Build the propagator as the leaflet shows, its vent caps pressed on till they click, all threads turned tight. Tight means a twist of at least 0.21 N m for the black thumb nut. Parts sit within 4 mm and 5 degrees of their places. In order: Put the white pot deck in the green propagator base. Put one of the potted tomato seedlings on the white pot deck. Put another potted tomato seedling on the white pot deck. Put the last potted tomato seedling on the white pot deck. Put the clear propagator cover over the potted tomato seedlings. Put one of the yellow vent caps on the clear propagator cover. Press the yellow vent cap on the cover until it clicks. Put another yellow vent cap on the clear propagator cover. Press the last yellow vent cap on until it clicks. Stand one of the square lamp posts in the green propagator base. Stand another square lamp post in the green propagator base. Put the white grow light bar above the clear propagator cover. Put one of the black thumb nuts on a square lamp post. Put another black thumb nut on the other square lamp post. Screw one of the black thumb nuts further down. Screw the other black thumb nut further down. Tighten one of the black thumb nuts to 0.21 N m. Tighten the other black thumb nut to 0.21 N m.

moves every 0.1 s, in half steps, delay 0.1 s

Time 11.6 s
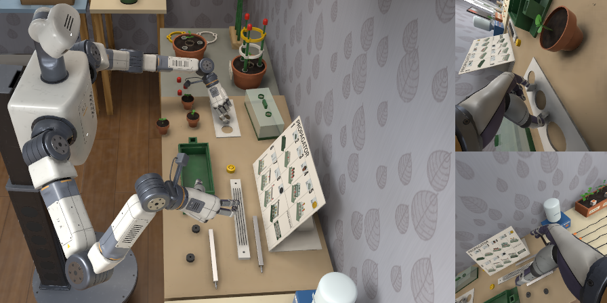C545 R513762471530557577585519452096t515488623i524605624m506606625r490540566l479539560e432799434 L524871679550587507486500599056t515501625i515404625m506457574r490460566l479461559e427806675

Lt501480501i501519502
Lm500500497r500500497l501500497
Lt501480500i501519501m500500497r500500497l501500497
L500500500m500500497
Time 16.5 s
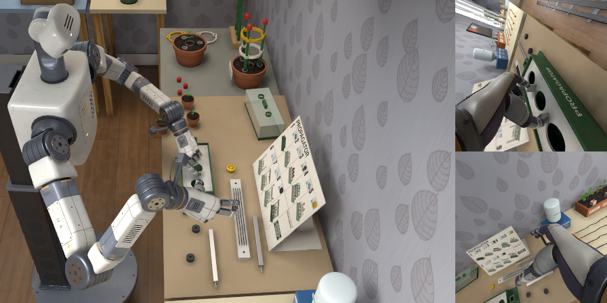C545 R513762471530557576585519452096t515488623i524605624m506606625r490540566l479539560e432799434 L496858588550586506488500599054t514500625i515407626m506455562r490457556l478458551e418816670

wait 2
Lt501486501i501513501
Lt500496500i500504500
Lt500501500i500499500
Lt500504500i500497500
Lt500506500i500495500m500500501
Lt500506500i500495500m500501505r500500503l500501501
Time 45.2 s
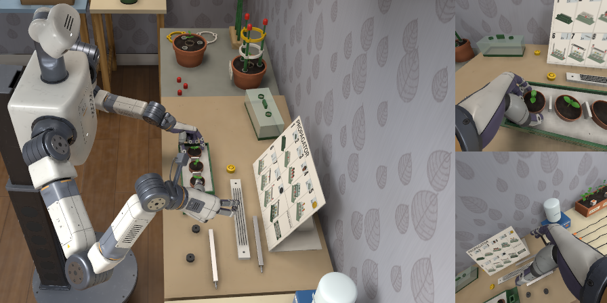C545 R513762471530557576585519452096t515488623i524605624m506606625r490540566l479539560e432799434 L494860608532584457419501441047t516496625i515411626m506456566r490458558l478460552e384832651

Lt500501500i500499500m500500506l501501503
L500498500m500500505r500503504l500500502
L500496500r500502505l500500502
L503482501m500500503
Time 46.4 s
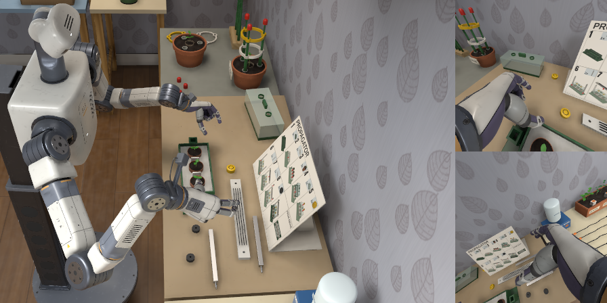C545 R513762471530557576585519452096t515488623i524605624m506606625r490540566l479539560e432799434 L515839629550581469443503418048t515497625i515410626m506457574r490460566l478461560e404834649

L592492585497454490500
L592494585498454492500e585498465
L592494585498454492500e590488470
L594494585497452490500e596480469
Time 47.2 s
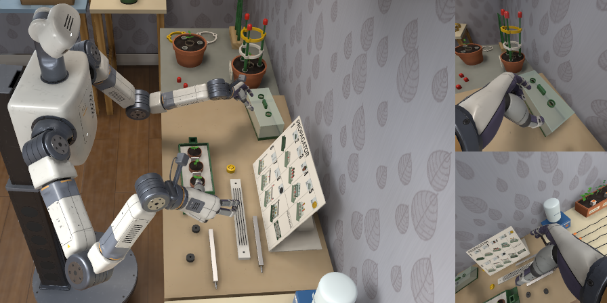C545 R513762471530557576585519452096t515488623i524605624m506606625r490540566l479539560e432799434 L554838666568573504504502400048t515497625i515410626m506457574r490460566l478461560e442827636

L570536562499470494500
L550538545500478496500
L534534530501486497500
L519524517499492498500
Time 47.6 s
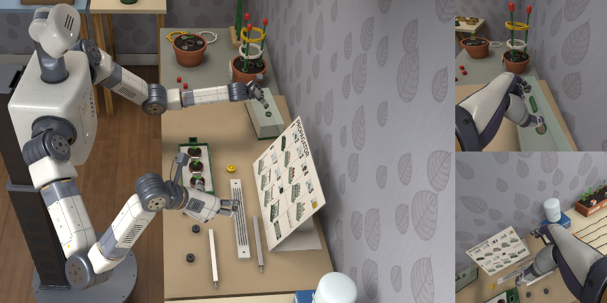C545 R514762471530557576585519452096t515488623i524605624m506606625r490540566l479539560e432799434 L566845677569571515521501402048t515497625i515410626m506457574r490460566l478461560e456817633

hold
L501504502
hold
hold
L499520503t500490500i500510500
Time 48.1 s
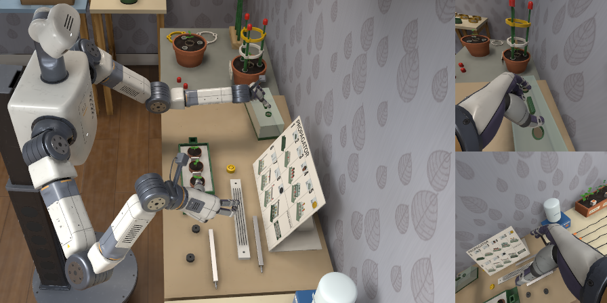C545 R513762471530557576585519452096t515488623i524605624m506606625r490540566l479539560e432799434 L567846678569571516522500403048t515497625i515410626m506457574r490460566l478461560e457815633

L497536504
L496534502t500490500i500510500
L500518500502500499500t500491500i500511500
Lt500491500i500510500
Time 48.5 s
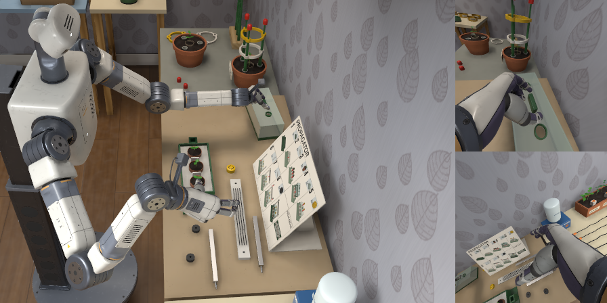C545 R514762471530557576585519452096t515488623i524605624m506606625r490540566l479539560e432799434 L566852678569571516522500403033t515486625i515421626m506457574r490460566l478461560e457816632

Lt500492500
Lt500499499i500505499
Lt501492498i502513497m500500497r500499498l501499498
Lt501484496i502520494r500500497
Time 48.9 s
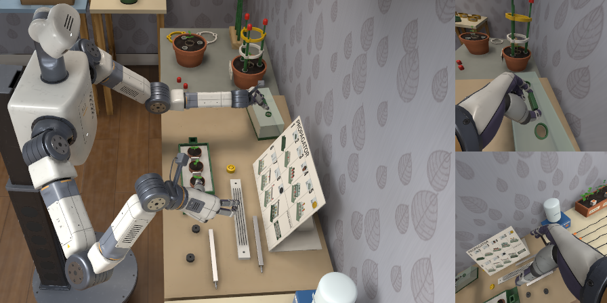C545 R514762471530557576585519452096t515488623i524605624m506606625r490540566l479539560e432799434 L566853678569571517522501403026t515483624i515428626m506457574r490460565l479461559e457816632

Lt501481496i502519495m500500497l501500497
Lt501479496i502520495m500500497r500500497l501500497
Lm500500497r500500497
Lt502479496m500500497r500500497l500500498
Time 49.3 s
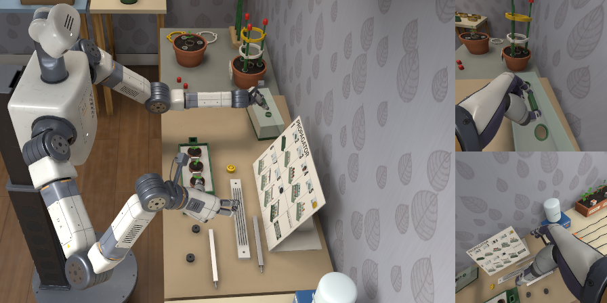C545 R514762471530557576585519452096t515488623i524605624m506606625r490540566l479539560e432799434 L566853678569571516522501403024t515482624i514429625m507457569r490460562l479460556e457816632

Lm500500497r500500497l500500498
hold
L499498498m500500497r500499497l500499498
hold
hold
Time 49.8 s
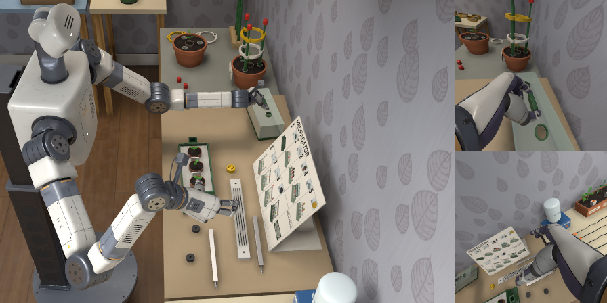C545 R514762471530557576585519452096t515488623i524605624m506606625r490540566l479539560e432799434 L566852678569571517522501403024t515482624i514429625m507457565r490459558l478460553e457816632

Lm500499498r500499499l500499498
hold
L500498500
L500496500m500499499r499499499
L498482496
L495462494
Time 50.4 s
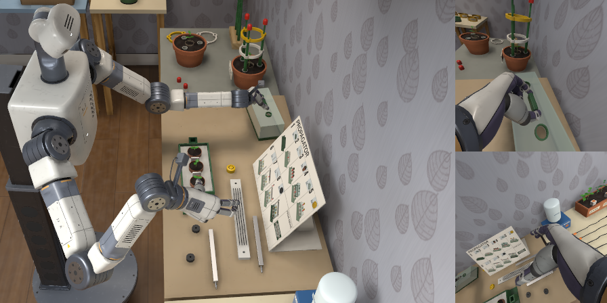C545 R514762471530557576585519452096t515488623i524605624m506606625r490540566l479539560e432799434 L566851678569570517522501403025t515482624i514429625m507455563r490458556l478459551e457816632

L483440479e483514506
L467422460499502503500
L451420439
L437436419497502504500
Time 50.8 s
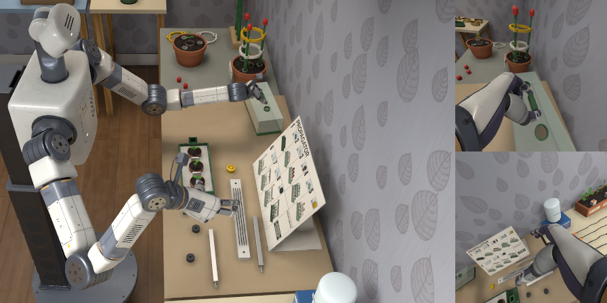C545 R514762471530557576585519452096t515488623i524605624m506606625r490540566l479539560e432799434 L560837670568571516522501402025t515482624i514429625m507455563r489458556l478459551e451821632

L428454406497504504500
L424468401e453538489
L422476398499504503500e455532495
L421480400497504504500e462524496
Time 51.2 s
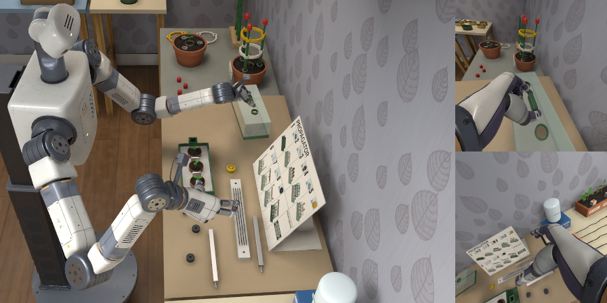C545 R514762471530557577585519452096t515488623i524605624m506606625r490540566l479539560e432799434 L545829650567573513519500402025t515482624i514429625m507455563r489458556l478459551e442829628

L422480398495504504500e469520495
L422480398497504504500e473518484
L422482398498504505500e475520467
L421480396498504505500e475520448
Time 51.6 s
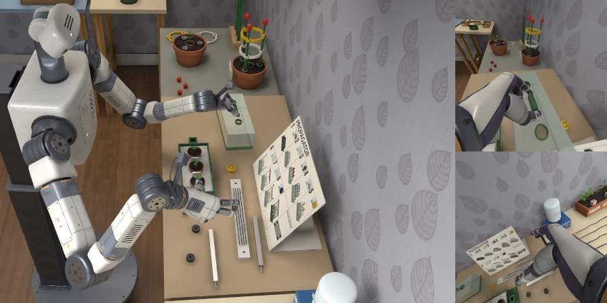C545 R514762471530557577585519452096t515488623i524605624m506606625r490540566l479539560e432799434 L528825629566575510516498401025t515482624i514429625m507455563r489458556l478459551e436833625

L422482398e475520439
L419484397497502504500e471518432
L420496399497504504500e457520416
L423508400497504504500e441520404
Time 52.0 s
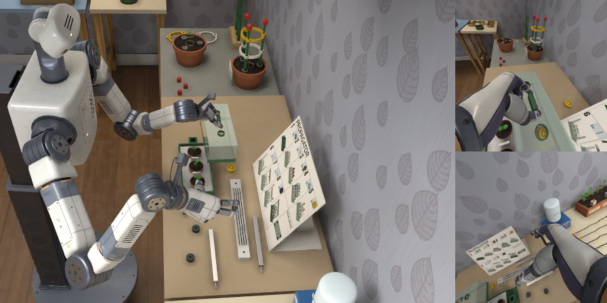C545 R514762471530557576585519452096t515488623i524605624m506606625r490540566l479539560e432799434 L512822607564576507514497401025t515482624i514429625m507455563r489458556l478459551e429837611

L432522409e437516419
L444532425499502503500
L458538445
L473534466
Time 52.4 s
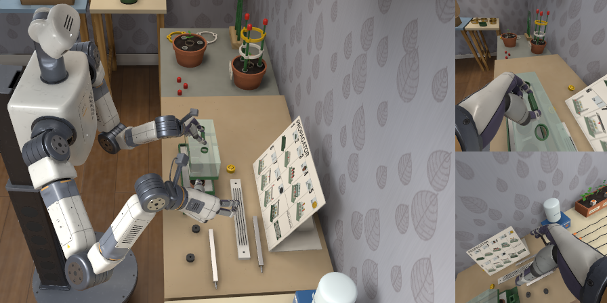C545 R513762471530557577585519452096t515488623i524605624m506606625r490540566l479539560e432799434 L500828591563577506513497401025t515482624i514429625m507455563r489458556l478459551e417840599

L484524481e483504502
L494510492498500501500
hold
hold
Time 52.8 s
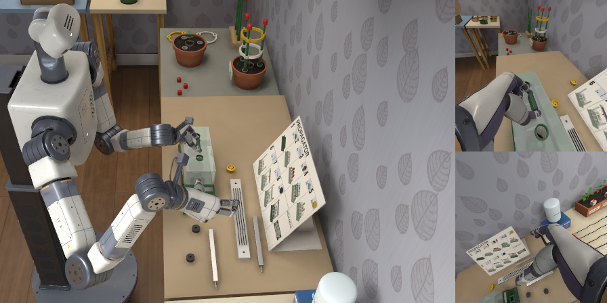C545 R514762471530557576585519452096t515488623i524605624m506606625r490540566l479539560e432799434 L498831589563577505513496401025t515482624i514429625m507455563r489458556l478459551e415841599

hold
L501500502501502502500
L502500504501504506500
L504504503
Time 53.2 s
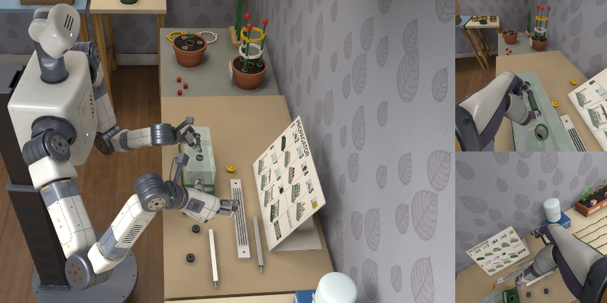C545 R513762471530557576585519452096t515488623i524605624m506606625r490540566l479539560e432799434 L498832589562579504511497401025t515482624i514429625m507455563r489458556l478459551e415841599

L503508501
L500510500
L498510501e498500510
L502510504e502500514
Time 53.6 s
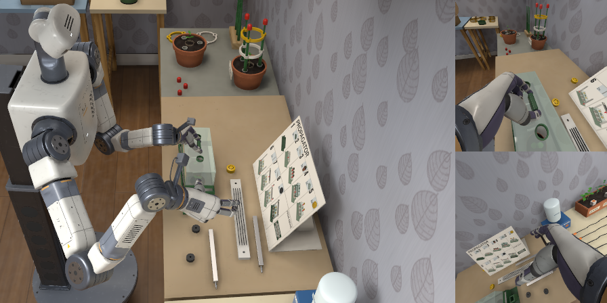C545 R513762471530557577585519452096t515488623i524605624m506606625r490540566l479539560e432799434 L498833589561579504511497401025t515482624i514429625m507455563r489458556l478459551e415841600

L505506506e507500514
L506504508e509500514
L503504505502500499500e502502514
L496506500505500496500e496502515
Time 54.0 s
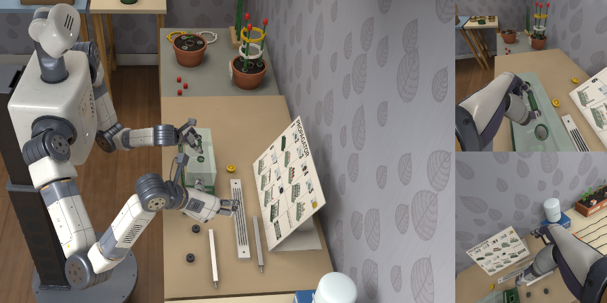C545 R514762471530557576585519452096t515488623i524605624m506606625r490540566l479539560e432799434 L500835591561579505511497401025t515482624i514429625m507455563r489458556l478459551e416841603

L491508495504500494500e490504516
L491510495503500492500e487504515
L491510495505500491500t501479495r500499500
L491508495505500491500
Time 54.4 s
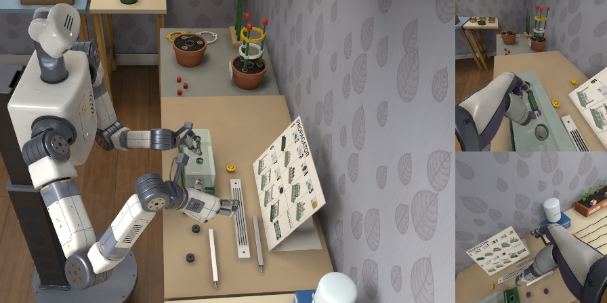C545 R513762471530557576585519452096t515488623i524605624m506606625r490540566l479539560e432799434 L498837590565575507511500401025t515482624i514429625m507455563r489458556l478459551e413842606

L490508494504500494500
L493508495502500495500
L494508496
L496508497
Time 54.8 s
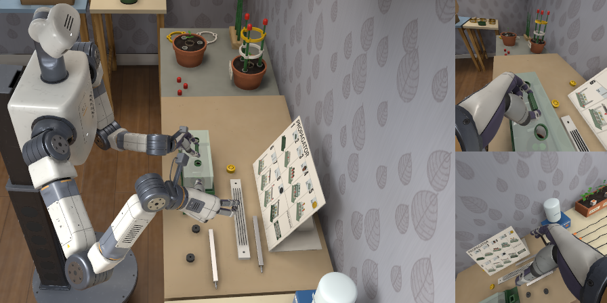C545 R513762471530557577585519452096t515488623i524605624m506606625r490540566l479539560e432799434 L497838589568573508511501401025t514482624i514429625m507455563r490457556l478459551e411842607

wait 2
Lt501485497i503516496
Lt500495499i501505499
Lt500501500i500499500
Lt500503500i500497500
Lt500505500i500495500
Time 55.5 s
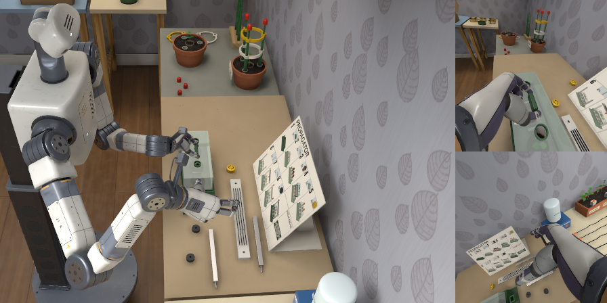C545 R513762471530557576585519452096t515488623i524605624m506606625r490540566l479539560e432799434 L496839588568573508511501401028t515484624i515427625m507455563r490457556l478459551e410842607

Lt500513500i500485500m500501505r500501502l500500503
Lt500509500i500487500m500501506r500502506l500501503
Lt500504500i500492500m500500506r500501504l501502506
Lm500500506l501501504
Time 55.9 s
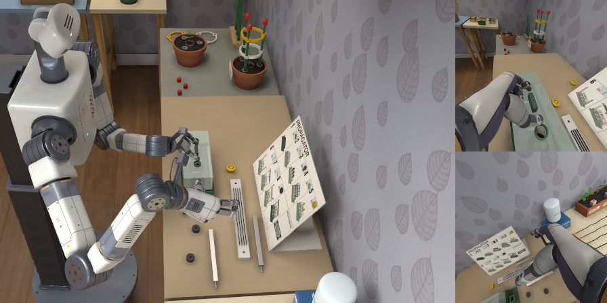C545 R513762471530557577585519452096t515488623i524605624m506606625r490540566l479539560e432799434 L496839588568573508511501401043t515493624i515414625m507456568r490459561l478460554e410842607

Lm500500505r500500502l500500503
L500498500m500501504l500500502
L500496500r500500502
L500492500r500500502
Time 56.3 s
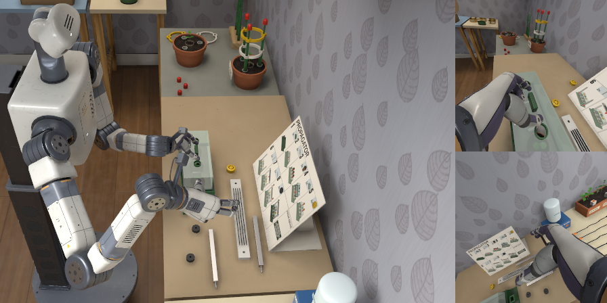C545 R513762471530557576585519452096t515488623i524605624m506606625r490540566l479539560e432799434 L496839588568573508511501401043t515493624i515413625m507457574r490459563l478460558e410842606

L500472500500502500500r500500502l501500501
L505450502500508500500r500500502
L526434512501526502500l501500501
L553432523501548502500r500501501
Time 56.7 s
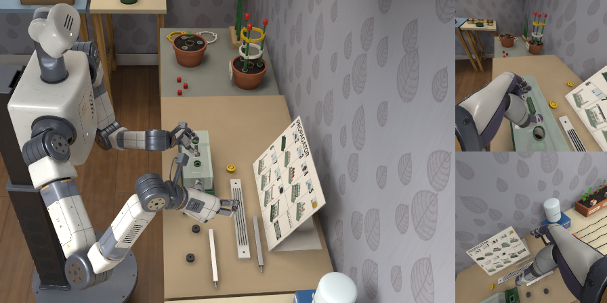C545 R513762471530557577585519452096t515488623i524605624m506606625r490540566l479539560e432799434 L498830589568573503503501400043t515493624i514413625m507457574r490459565l479460559e414841607

L579454535500562500500
L596480543500566500500r500501501
L600504543500568500500e516488588
L596522538500568500500e510482595
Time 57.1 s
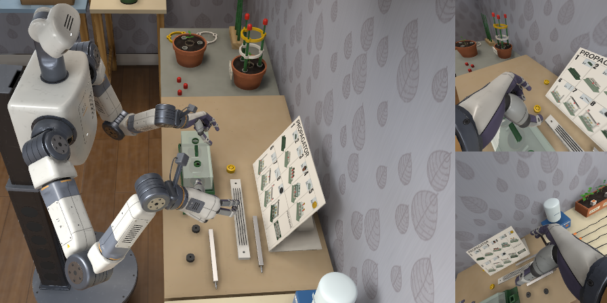C545 R513762471530557577585519452096t515488623i524605624m506606625r490540566l479539560e432799434 L517824596561574472458501409043t515493624i515413625m507457574r490460566l479461559e421839623

L579548531500568500500e500476606
L564568527500568500500e493468614
L544588521500568500500
L530598517498568501500
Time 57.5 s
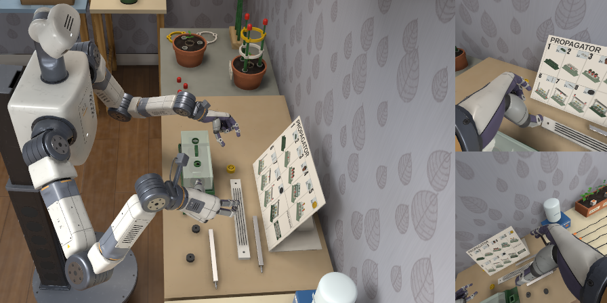C545 R513762471530557577585519452096t515488623i524605624m506606625r490540566l479539560e432799434 L530837600541575447420502440043t515493624i515413625m507457574r490460566l479461559e420833645

L516604510498566501500
L510608506498564501500
L505604506498556501500
L504592509501546502500
